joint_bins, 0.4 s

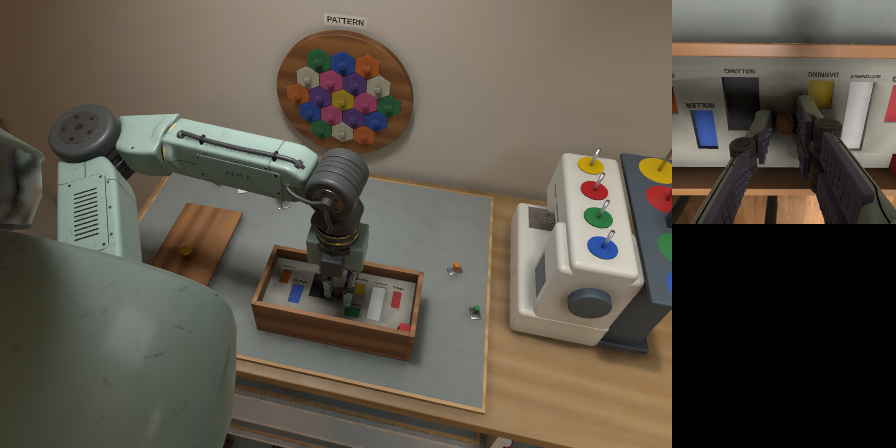R joints -38 97 80 134 -102 -92 82, 519 -173 90, 1 -1 -100, 1 -100 1, 21. Torso joints 605. Base. Camera 70 -277 788, 64 15 -76, 23 -97 0

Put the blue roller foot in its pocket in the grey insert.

123 137 110 121 109 120 132 55 128 128 128 128
